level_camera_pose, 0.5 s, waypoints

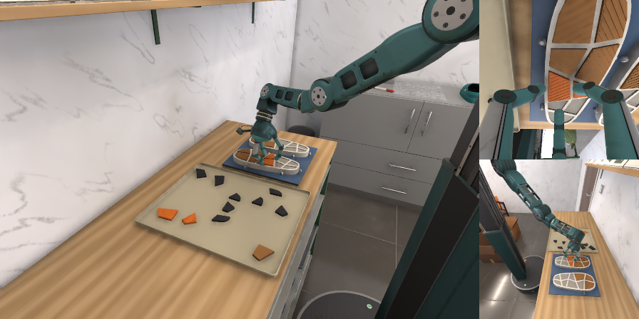R 112 560 956, 19 98 5, 69 -17 70, 51, tips 0 -34 153, 30 17 152, -29 17 152. Base. Camera 622, 0 51 86, 100 -1 0
R528640489519598505569483570051t500500500i500500500m500500500 B500500500

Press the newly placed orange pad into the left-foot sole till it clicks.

R533641494517598512569479570051i499500500
